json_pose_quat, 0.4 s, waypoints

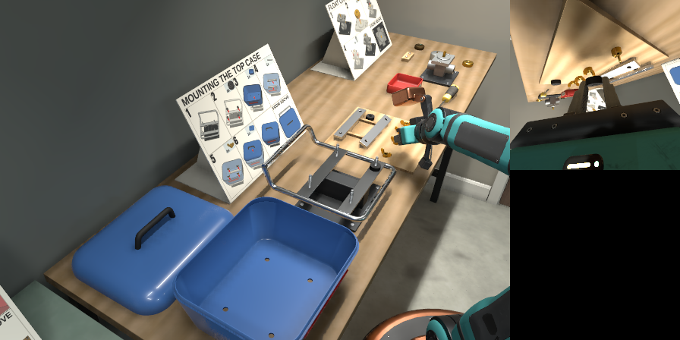R 368 -396 56, 52 -57 -63, 73 68 -1, 27. Camera 165 787 786, 41 -69 -60, -86 -51 0
{"arm": {"position": [0.368, -0.396, 0.056], "rotation": [0.392, 0.361, 0.828, -0.174], "gripper": 0.027}}

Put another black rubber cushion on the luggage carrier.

{"arm": {"position": [0.465, -0.254, 0.118], "rotation": [0.416, 0.235, 0.871, -0.113], "gripper": 0.018}}
